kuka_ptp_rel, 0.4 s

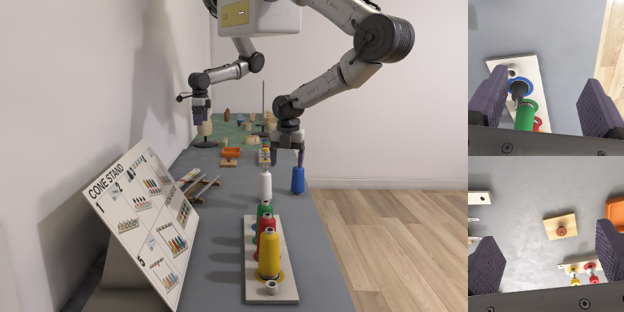R joints -48 24 -1 132 15 -82 51, 110 -300 211, 0 0 -100, -57 -82 0, 94. L joints -17 63 -66 126 5 -62 122, 56 289 170, 0 0 -100, -70 71 0, 72. Torso joints 675. Base. Camera 659 1133 497, -43 -86 -29, -89 45 -1

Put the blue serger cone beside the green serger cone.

R: PTP_REL {A1 0.05, A2 0.00, A3 -0.01, A4 -0.05, A5 0.00, A6 0.02, A7 -0.01}
L: PTP_REL {A1 -7.34, A2 -9.40, A3 -3.95, A4 -0.76, A5 -13.38, A6 -6.70, A7 4.03}
